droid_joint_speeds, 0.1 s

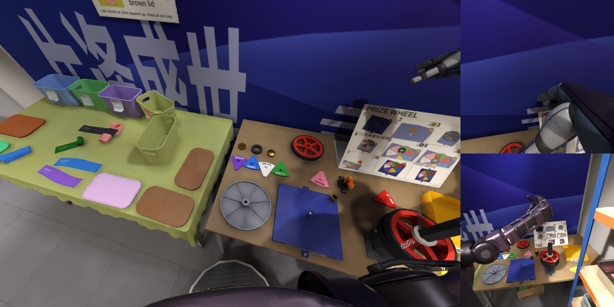R joints -13 107 11 71 117 -43 44, 518 -535 474, 47 46 -75, 67 -74 -3, 81, tips 13 -10 103, 18 89 104, 3 90 105, -11 90 102, -24 88 86. Torso joints 763. Base. Head -5 52. Camera 125 -10 697, 61 -5 -79, -9 -100 0

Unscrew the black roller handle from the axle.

[-0.13, 0.26, -0.11, -0.10, 0.08, -0.19, 0.49, 0.00, 0.000, 0.000, 0.000, 0.000, 0.000, 0.000, 0.000, 0.000, 0.000, 0.000, 0.000, 0.000, 0.000, 0.000, 0.000, 0.000, 0.000, 0.000, 0.00, 0.00, 0.00]
